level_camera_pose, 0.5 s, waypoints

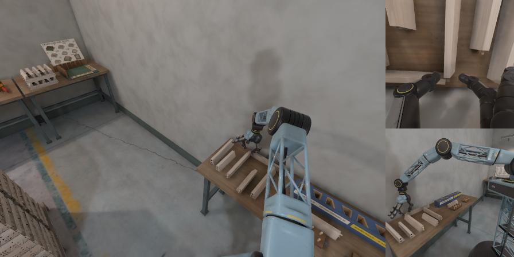R 416 943 903, -3 100 2, -72 -3 69, 41, tips 0 -33 176, 30 122 159, 0 31 178, -30 122 159. Base. Camera 1021, 0 64 77, 100 0 0
R604736476497600502428497569041t500500500i500500500m500500500r500500500 B500500500

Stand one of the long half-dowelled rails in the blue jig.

R605742476497600502428496569041i500504496r500504496
